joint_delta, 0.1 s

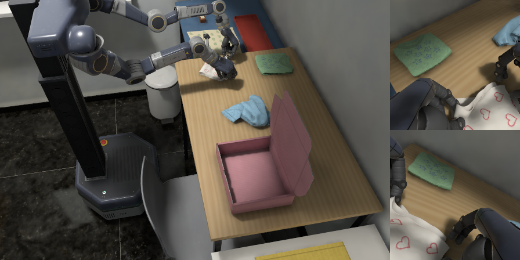R joints -46 46 43 68 -42 -62 26, 638 -38 891, 11 7 -99, 95 -29 8, 28, tips 15 26 124, 23 69 126, 6 69 125, -10 40 66, -21 39 60. L joints -3 66 20 24 15 -78 -22, 668 92 899, -37 -34 -87, -89 41 21, 0, tips 18 -41 124, 22 -55 123, 6 -36 72, -10 -40 66, -21 -40 59. Torso joints 603. Base. Camera 296 -1223 1996, 10 62 -78, 98 -17 -1

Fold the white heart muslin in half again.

R516530483457465458480501t500500500i500501500m500500500r500500500l500500500 L500500500500500500500500t501490497i498513493m500501501r500500500l500500499 B500500500
